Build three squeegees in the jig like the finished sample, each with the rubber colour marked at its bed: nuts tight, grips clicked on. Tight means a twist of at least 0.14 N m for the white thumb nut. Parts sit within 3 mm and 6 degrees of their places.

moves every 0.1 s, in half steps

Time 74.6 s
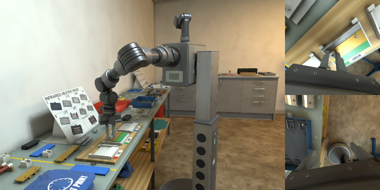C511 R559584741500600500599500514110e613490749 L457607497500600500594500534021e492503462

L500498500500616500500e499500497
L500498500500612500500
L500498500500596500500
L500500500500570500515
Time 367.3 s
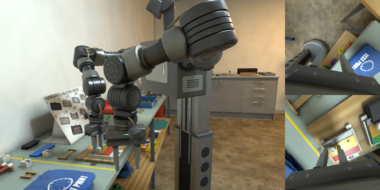C511 R449607462500600500541500591029e426501506 L491585383500600500401500486048e539490357

R500500500500390500500
R500500500500390500500
R499500502500390500500e504488495
R502500501500390500500e500498500
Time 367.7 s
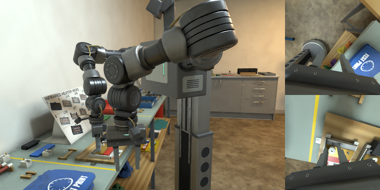C511 R449607462500600500464499593029e428498504 L491585383500600500401500486048e539490357

R500498500500390500500e500498500
R500498500500392500500e496500505
R500500500500390500500
R500500500500390500500e496504505
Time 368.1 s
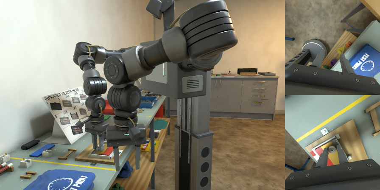C511 R449607462499600500408499540029e428497504 L491585383500600500401500486048e539490357

R500498500500390500500
R500500500500390500500e496504505
R500500500500388500500
R500500500500390500500e496502505
